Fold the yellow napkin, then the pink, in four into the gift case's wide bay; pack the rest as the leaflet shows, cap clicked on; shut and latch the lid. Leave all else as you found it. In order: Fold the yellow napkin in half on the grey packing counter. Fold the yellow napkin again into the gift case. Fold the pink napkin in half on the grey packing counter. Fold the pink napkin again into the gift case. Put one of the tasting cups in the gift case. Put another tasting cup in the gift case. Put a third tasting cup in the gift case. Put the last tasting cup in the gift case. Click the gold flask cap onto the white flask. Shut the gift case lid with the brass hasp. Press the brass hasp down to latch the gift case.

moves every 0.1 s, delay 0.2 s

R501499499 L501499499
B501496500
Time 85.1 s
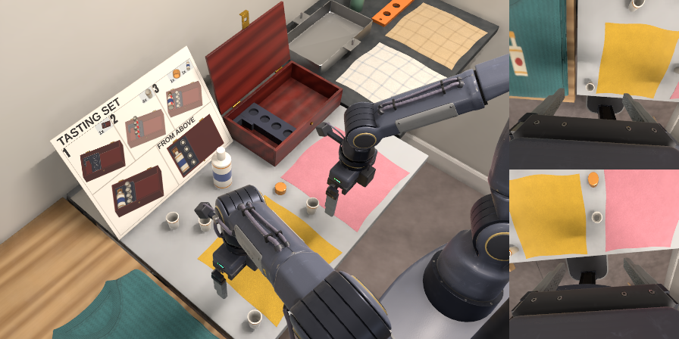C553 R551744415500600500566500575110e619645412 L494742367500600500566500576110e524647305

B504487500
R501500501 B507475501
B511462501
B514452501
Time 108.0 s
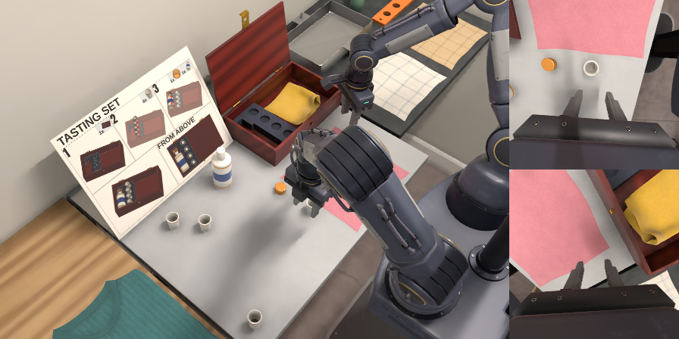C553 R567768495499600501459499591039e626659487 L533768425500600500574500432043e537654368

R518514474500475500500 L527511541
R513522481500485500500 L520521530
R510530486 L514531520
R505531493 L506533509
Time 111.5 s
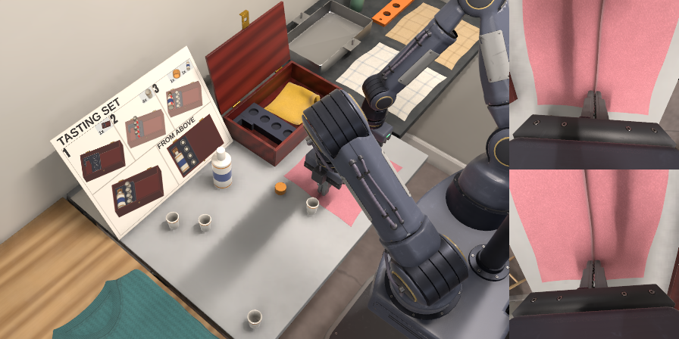C553 R576786481500600500426500567002e620663489 L546786448500600500574500433002e535666400

hold
hold
L500500499
R500500498
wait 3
R499485502 L498485501
R496469505 L496470504
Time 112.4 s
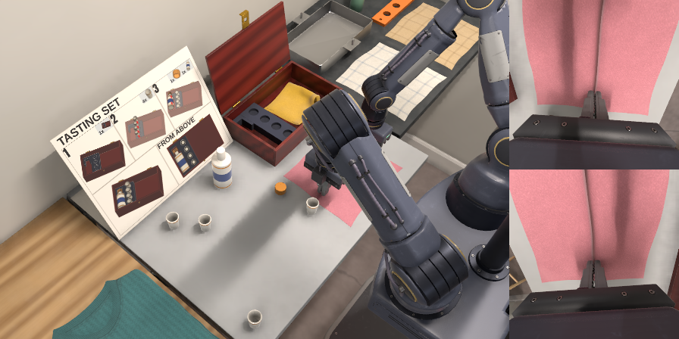C553 R576786481500600500426500567002e620663489 L546786448500600500574500433002e535666400

R493458507 L492458507
R490456510 L489455510
R487455512 L487454512
R486457513 L486457512
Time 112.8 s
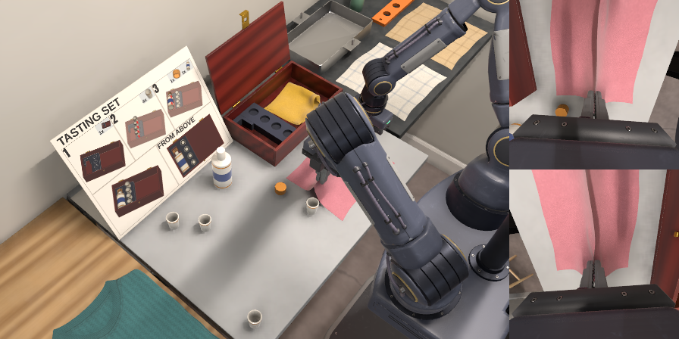C553 R574773483500600500426500567002e627658487 L543773450500600500574500433002e535662394

R487462511 L487462511
R490471508 L490471509
R495484505 L495484505
L499494501
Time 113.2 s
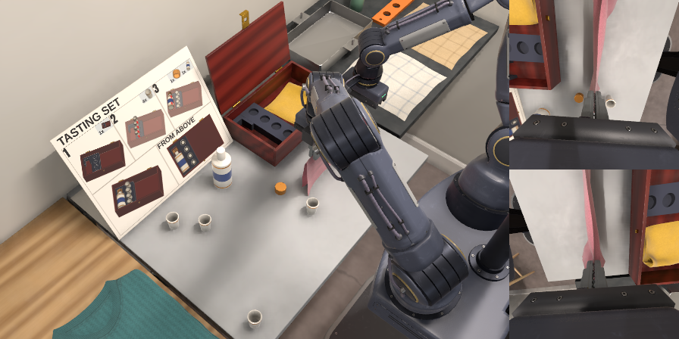C553 R568755488500600500426500567002e634655484 L538756455500600500574500433002e537658387

R501499499
hold
hold
hold
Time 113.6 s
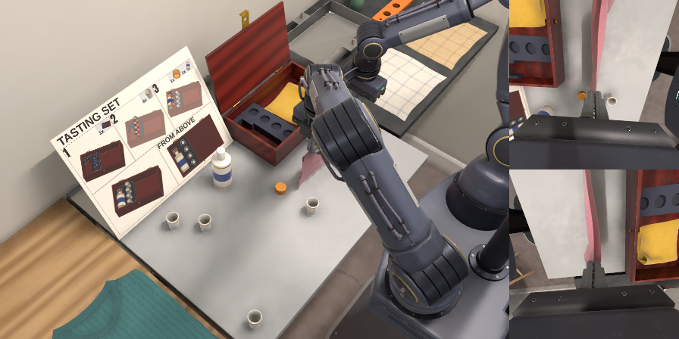C553 R567753489500600500426500567002e635654483 L537753456500600500574500433002e537658387

R509510491 L510510491
R519520482 L520520482
R528522474 L528522474
R533519471 L532519470
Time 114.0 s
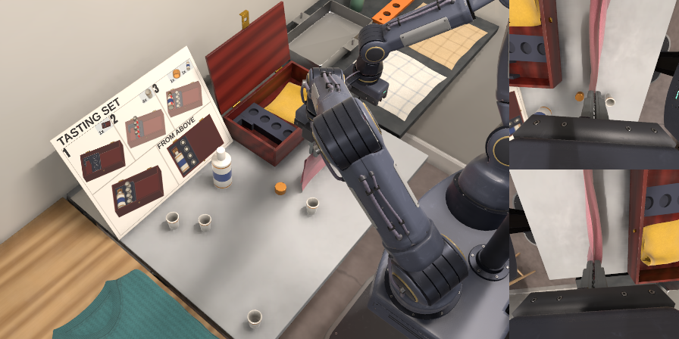C553 R570756487500600500426500567002e635654483 L540756454500600500574500433002e537658386

R534523469 L533523469
R530527472 L530527472
R527534475e489505504 L527533475
R524537477e480508507 L524537477
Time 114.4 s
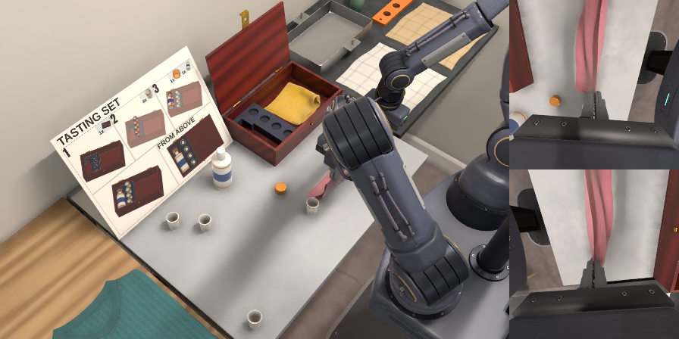C553 R583766475499600500426499567002e638652480 L552766442500600500574500433002e540655384

R520535482 L520536482
R515530486500500500538 L516530486500500500538
R511517490 L511517489
R508505492 L508505492
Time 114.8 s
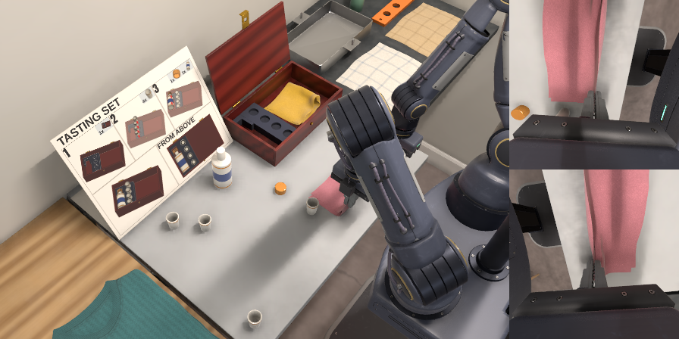C553 R592781467500600500426500567002e631654482 L562781433500600500574500433002e543657393

R507499493 L507499494
R506499494 L506499495
hold
L501500498
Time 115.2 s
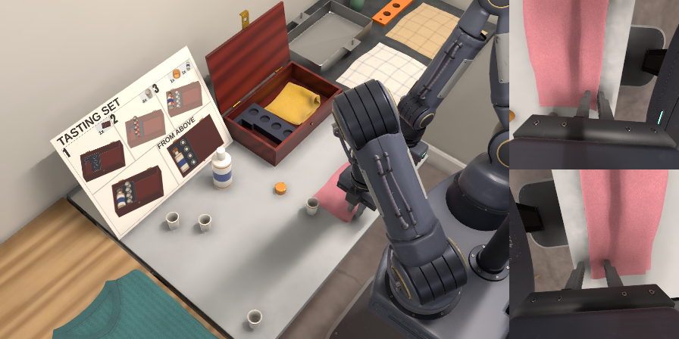C553 R596784464500600500426500567040e626655481 L565784430500600500574500433021e546657397

hold
hold
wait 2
R499483498 L501483499
R496469497500502500503 L499467499
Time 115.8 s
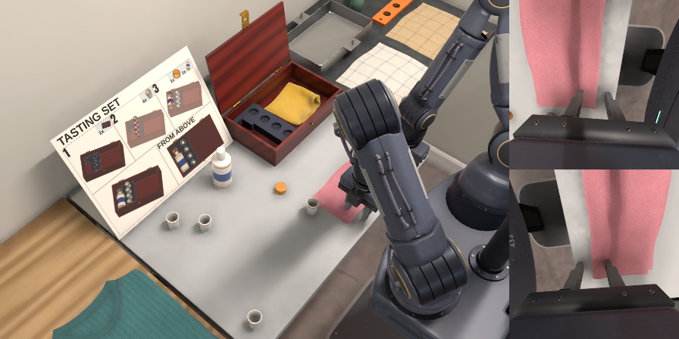C553 R596784463500600500426500567040e626655481 L566784430500600500574500433040e546657397

R493473495500514500500 L488463498501495501500
R488488494500527500506 L474471498502489500503
R483497494500533500500 L459483498504483500500
R482500494500534500504 L451494497505479501504
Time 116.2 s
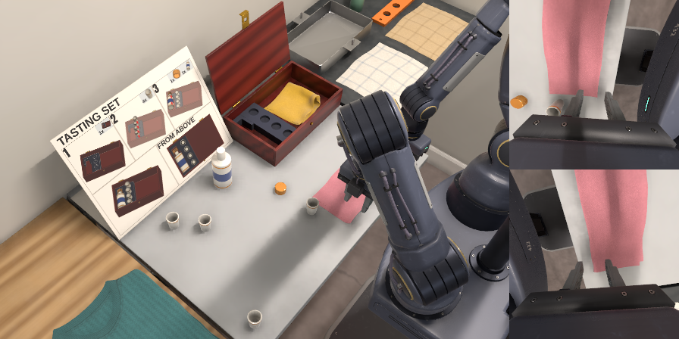C553 R594775462499600500436500577046e635651478 L562772430499600501577501437040e545653386

R481501494500535500500 L448499496505478501500
R481500494500535500503 L448500496505478501500
R481501494500535500500 L446499497505477501500
R481501494500534500503 L446499497505477501503
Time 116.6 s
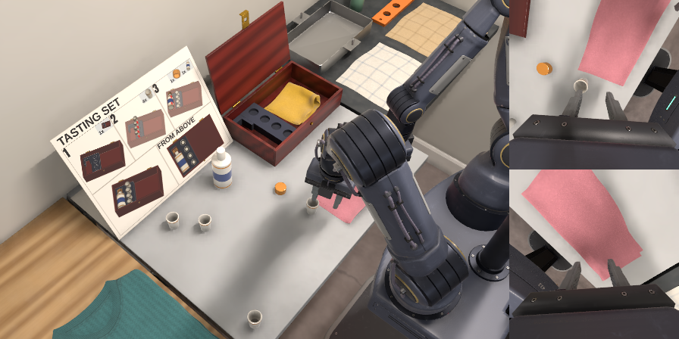C553 R585775460500600500482500598053e628651474 L541769428498600507593505463044e542651374

R481501494500534500500 L447499496505478501500
R481501494500535500503 L447499496505478501500
R483503494500535500500 L447499496504477501500
R486505495500531500500 L448499497504478501504
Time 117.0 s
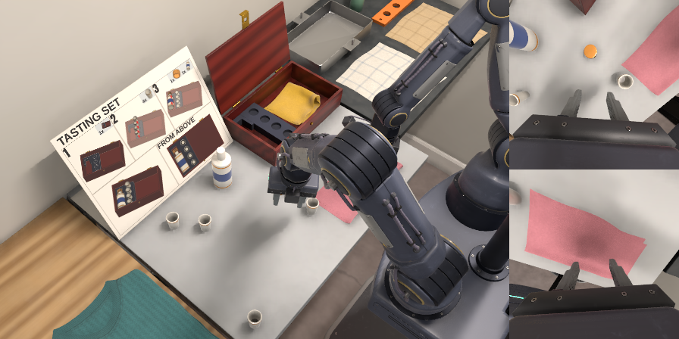C553 R577775457501600500533499594059e620651470 L518769427494599513600507496047e538653369

R489511496500522501500 L447499496505478501500
R492516497500511501500 L447498496505478501500
R496520499 L447499496505478501500
R499521500 L447499497505477501503
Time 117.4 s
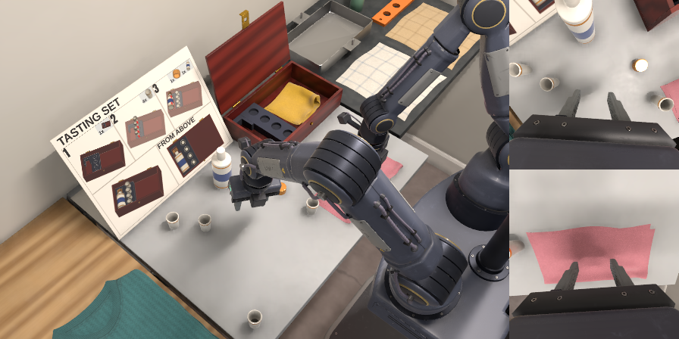C553 R571779455500600500566500575059e612653465 L495769426488598517595506529051e533656368

R501514500 L447499496505477502500
L446498496505477502500
L448498496505478501500
L449499496504479501500
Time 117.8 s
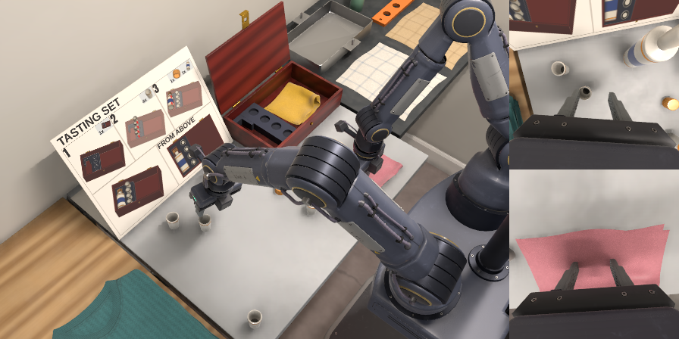C553 R570786455500600500567500574059e604657464 L471769424481596518580504560054e527662370

L459505497504483501500
L472510498503488501503
L487508499501494501500
hold
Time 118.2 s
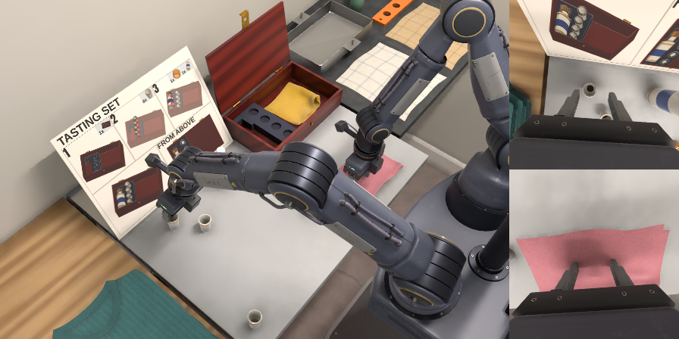C553 R570786455500600500567500574059e604657464 L451771423475595518560500580054e520669374

hold
hold
hold
hold
hold
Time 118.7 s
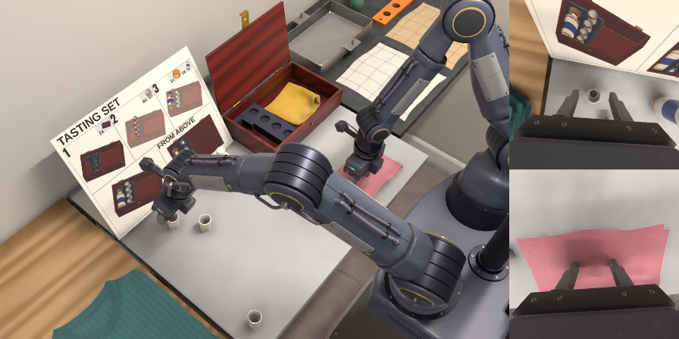C553 R570786455500600500567500574059e604657464 L449772423474595518557501582057e518672375

hold
hold
L502498500
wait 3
R501502500500500500490
R500502501500501500490
R500502501500501500490
R500502501500500500500
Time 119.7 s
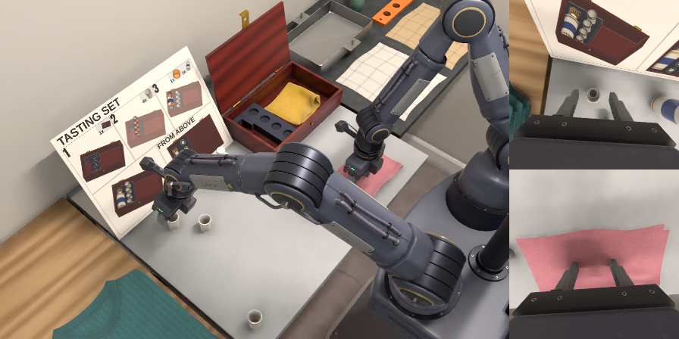C553 R570786455500600500567500574059e604657464 L450772423474595518557501582057e518671375

R500502501
R500502501500500500490
R500502501500500500490
R500502501500500500490
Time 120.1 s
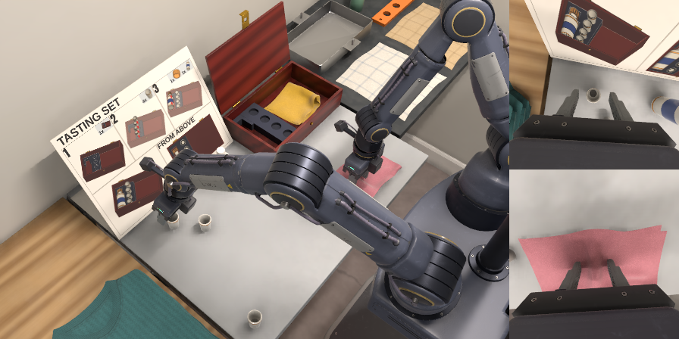C553 R570786455500600500568500574043e604657464 L450772423474595518557500582057e518672375

R500502502500500500490
R500502502500500500490
R500502502500500500490
R500502501500500500490
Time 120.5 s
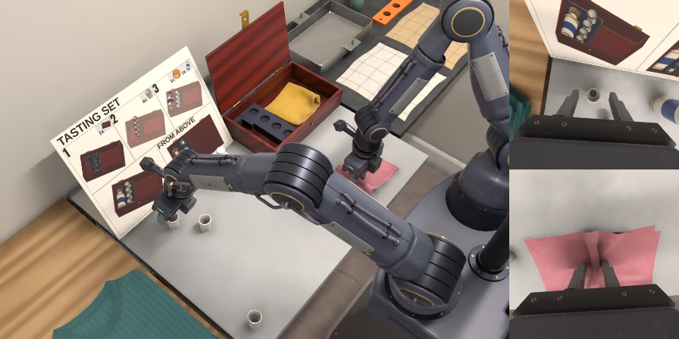C553 R569786456500600500568500574023e604657465 L450772423474595518557500582057e518672375

R500502501500500500490
R500502501500500500495
R500501501500500500495
R501500500
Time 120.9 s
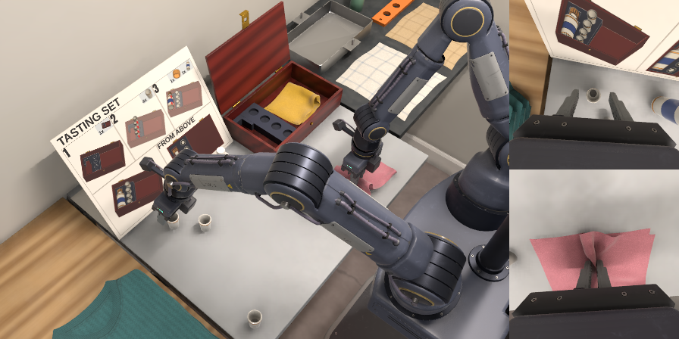C553 R569786456500600500568500574005e604658465 L450772423474595518557500582057e518672375

hold
L501499500
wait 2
R501484500
R501467500
